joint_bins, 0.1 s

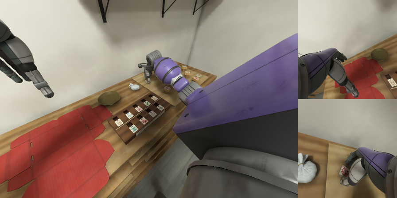R joints 62 50 0 72 28 -75 25, 561 -576 834, 0 0 -100, 77 -64 0, 51, tips 15 14 124, 24 80 125, 6 80 125, -10 40 66. L joints 129 8 -63 102 63 -115 81, 480 -64 1109, 0 0 -100, -100 0 0, 96, tips 15 12 123, 21 -106 124, 4 -106 125, -13 -107 122. Torso joints 355. Base. Head -52 43. Camera 158 -66 1240, 44 -58 -68, -79 -61 0

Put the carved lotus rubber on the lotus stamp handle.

128 128 128 128 128 129 128 136 128 128 128 128 128 128 128 128 128 128 128 128 128 128 128 128 128 128 128 255 128 128 128 128 128 128 128 128 128 128 128 128 128 128 128 128 128 128
